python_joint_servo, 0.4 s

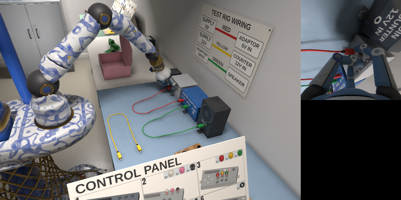R joints -18 44 -2 91 -18 19 36, 670 145 44, 46 0 -89, 88 -6 46, 26, tips 0 24 115, 15 8 143, -20 9 145. Torso joints 534. Base. Camera 231 -736 669, 28 75 -60, 95 -32 4
arm.servo_j([-0.315, 0.772, -0.043, 1.585, -0.315, 0.337, 0.625])
arm.gripper.move(0.026)
arm.move_thumb(0.000, 0.024, 0.115)
arm.move_index(0.015, 0.008, 0.143)
arm.move_middle(-0.020, 0.009, 0.145)
torso.move(0.534)
base.move(0.000, 0.000, 0.000)

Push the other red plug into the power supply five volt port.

arm.servo_j([-0.358, 0.746, -0.081, 1.672, -0.338, 0.283, 0.641])
arm.gripper.move(0.039)
arm.move_thumb(0.000, 0.024, 0.114)
arm.move_index(0.032, 0.013, 0.148)
